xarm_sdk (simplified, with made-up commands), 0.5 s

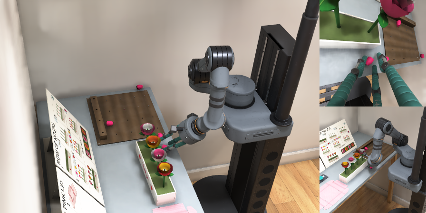R 379 55 33, 46 -46 -76, 54 -54 65, 38. Base. Camera 821 1331 1332, -23 -74 -63, -96 27 5
arm.set_servo_cartesian([378.9, 54.8, 32.8, 139.6, 0.1, 45.1])
arm.set_gripper_position(254)
base.move(0.0, 0.0, 0.0)

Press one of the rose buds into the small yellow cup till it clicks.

arm.set_servo_cartesian([386.8, 45.9, 18.6, 139.8, 0.0, 45.3])
base.move(0.0, 0.1, 0.0)
